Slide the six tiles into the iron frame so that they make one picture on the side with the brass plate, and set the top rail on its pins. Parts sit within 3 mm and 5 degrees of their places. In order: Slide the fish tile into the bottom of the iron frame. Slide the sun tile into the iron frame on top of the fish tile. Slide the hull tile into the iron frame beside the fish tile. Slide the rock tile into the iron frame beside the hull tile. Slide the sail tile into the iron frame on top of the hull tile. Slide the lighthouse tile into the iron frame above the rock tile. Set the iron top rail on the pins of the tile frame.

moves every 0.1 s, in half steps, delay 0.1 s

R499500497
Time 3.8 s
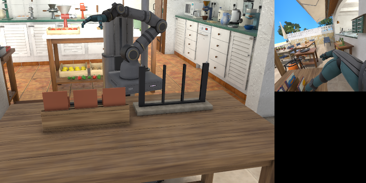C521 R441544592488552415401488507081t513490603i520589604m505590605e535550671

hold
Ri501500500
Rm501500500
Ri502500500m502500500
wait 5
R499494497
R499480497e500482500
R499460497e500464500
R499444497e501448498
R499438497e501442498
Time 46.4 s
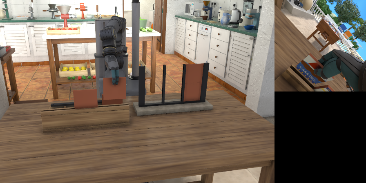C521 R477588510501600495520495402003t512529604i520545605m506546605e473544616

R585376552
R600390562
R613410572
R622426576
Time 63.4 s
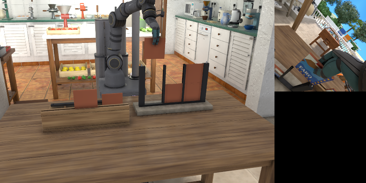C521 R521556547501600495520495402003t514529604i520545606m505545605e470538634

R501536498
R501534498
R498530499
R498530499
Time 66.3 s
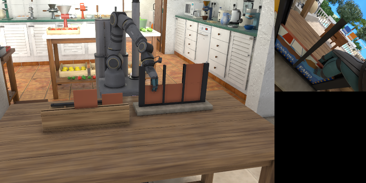C521 R521615546503600496522496403003t513529604i520545606m506545605e473539634

hold
R498496499t501509497i499495498m499497499
R498490499t500503499i500498499m500499499
R498476499t500499500i500501500m500501500
R500460500498500499500t500499500i500501500m500501500
R500430500490500498500t500498500i500502500m500502500
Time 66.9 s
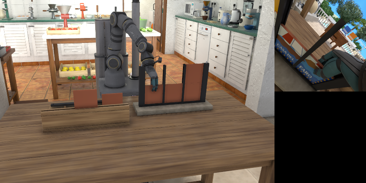C521 R521613546503600496522496403006t513528604i520547606m506547605e471538634

R499404502482500497500t500498500i500502500m500503500
R498376504468500493500t500495500i499507500m500507500
R494356504454500492500t500492500i500511500m500510500
R486346503442502489500t500494500m500509500
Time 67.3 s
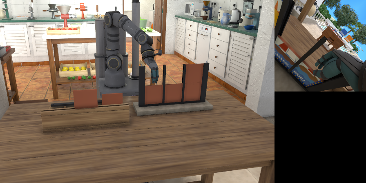C521 R522601547504599489522488403012t513525604i520549606m506550605e462538635

R474346500435504489500t500497500
R447368493437504490500e413520538
R418396484444506494500e417524540
R386436473459512500500
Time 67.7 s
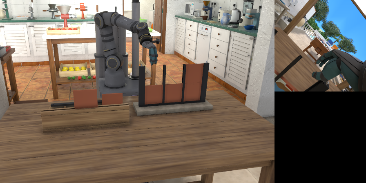C521 R517575546509589455519454413026t513520604i520559606m506559605e444541641

R367474467475522509500
R362518463489540521500
R368554464500556532500
R384588466505556535500e553480491
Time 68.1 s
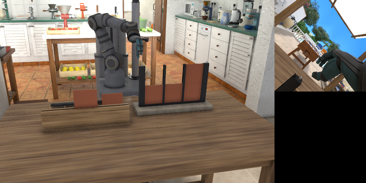C521 R497571540498581442511442419026t513520604i520559606m506559605e440543646

R401608468511548532500e560478479
R421614472528536533500
R439606475546530536500
R459582479558526537500
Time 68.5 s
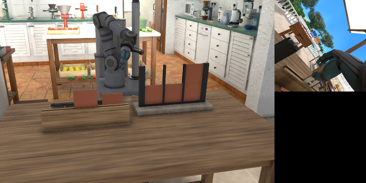C521 R480587536469582452499450414026t513520604i520559606m506559605e450539642

R476558486558520532500
R489532491541512521500
hold
R499506497509502504500
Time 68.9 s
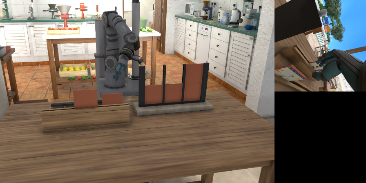C521 R476596535452585479496474404026t513520604i520559606m506559605e462538636

hold
hold
hold
hold
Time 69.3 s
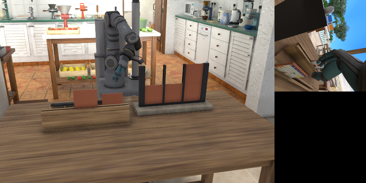C521 R476597535451585483495478403026t513520604i520559606m506559605e464538635

hold
hold
R500500500
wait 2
R498502499502496496500
R494506498503492488500
R489516495506486479500
R485524494510480470500
R482532491515474463500
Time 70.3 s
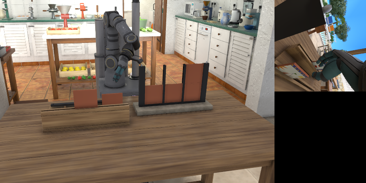C521 R475599535457589482499480402026t513520604i520559606m506559605e460538637

R479538489518472456500
R477542486519470454500e467504495
R477542486519472454500e464506483
R480540485517476459500
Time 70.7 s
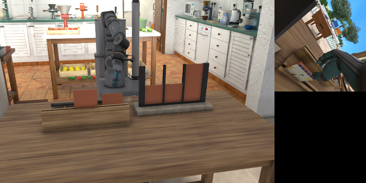C521 R473604534478597486508488401026t513520604i520559606m506559605e457538637

R484542487515480467500
R487552490512486477500
R490562494
R494562498
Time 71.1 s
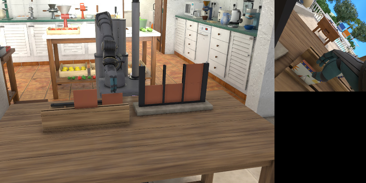C521 R471612532499600494519494402026t513520604i520559606m506559605e448540631

R498552499
R500534500
hold
hold
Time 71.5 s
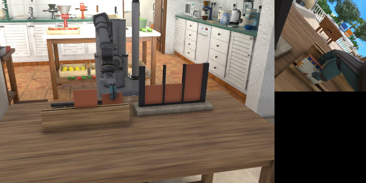C521 R471620532501600495520495402026t513520604i520559606m506559605e448541629

hold
hold
Rt500503500i500496500m500498500
Rt500506500i500494500m500496500
Ri500494500m500496500
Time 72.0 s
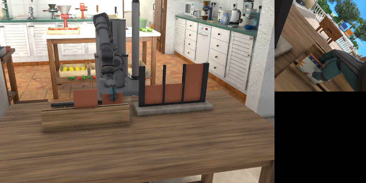C521 R471621532501600495519495402024t513521605i520557606m506558605e448541628

Rt500505500i500493500m500495500
Rt500504500i500494500m500495500
Rt500504500i500493499m500495500
Rt500504500i500493499m500495500
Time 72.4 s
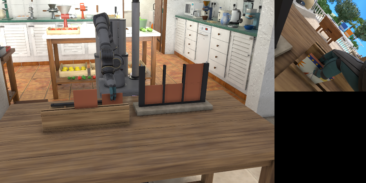C521 R471620532501600495519495402011t513527605i520549606m506552605e448541628

Rt500505500i500494500m500495500
Rt499500500i499500500m500495500
Rt500500499i499500499m500495500
Rt500504499i499496499m499499500
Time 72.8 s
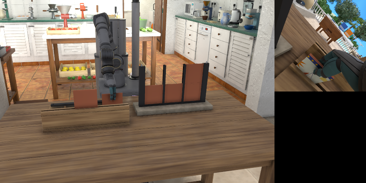C521 R471620532501600495519495402006t513527605i520545606m506546605e448541628

Rt501510497i499494498m499499499
Rt501516496i499494498m499498498
Rt502517495i498492497m500496497
R498498499t501515495
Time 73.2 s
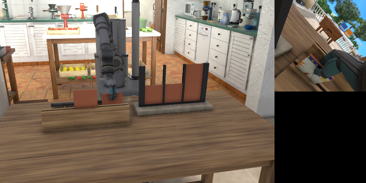C521 R471620532501600495519495402003t513530605i521545606m505546605e448541628

R498488499i497490496
R498472499
R501448498
R501424498
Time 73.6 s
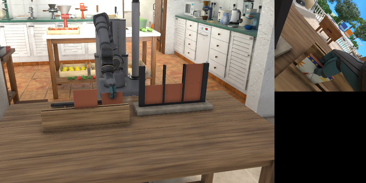C521 R471617532501600495519495402003t513530605i521545606m506546605e448541630

R503392499
R504366500
R510344502t503513495i498492497m499493497
R516336504e491502518
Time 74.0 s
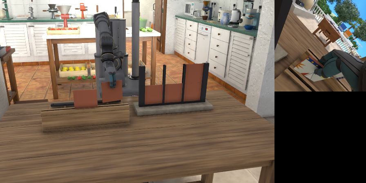C521 R472599532501600495519495402003t511530605i521544606m506547605e448540635

R525332508e499500508
R535334510e512498496
R552340515
R574352519
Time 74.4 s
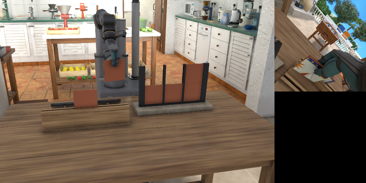C521 R476573533501600495519495402003t512530604i522544606m506547605e449540635

R602384526
R629416533
R648454539
R658478543
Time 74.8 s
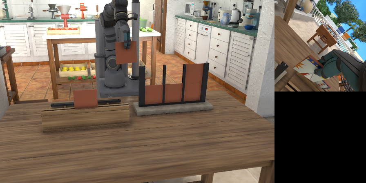C521 R494557538501600495519495402003t512530604i522544606m506547605e460538634

R661494544
R664498543t504514496i497492497
R666500544
R664500543e610518501
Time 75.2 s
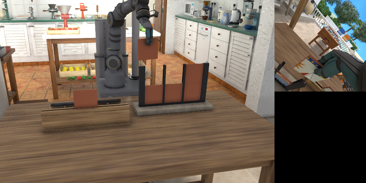C521 R520556544500600495519495402003t512530605i522544606m506547605e472539634

R650500540
R632500536
R599500527
R569500517
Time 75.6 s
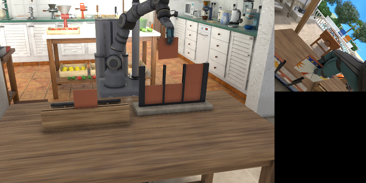C521 R542556551500600495519495402003t513530605i522544606m506547605e488543633

R537498509501500498500
hold
hold
hold
